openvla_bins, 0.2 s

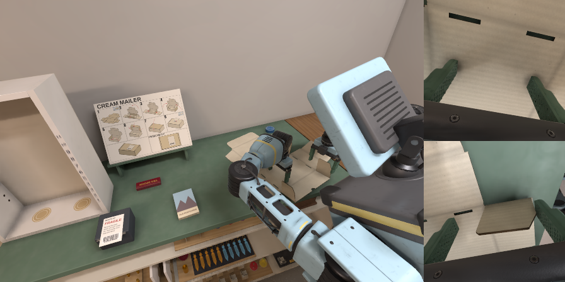R 524 111 979, 2 84 54, 52 45 -72, 104. L 325 161 1004, 13 79 60, -51 -47 72, 96. Base. Camera 753, -8 -81 -58

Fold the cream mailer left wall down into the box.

122 113 128 128 127 128 240 128 128 128 128 128 128 222 128 128 128
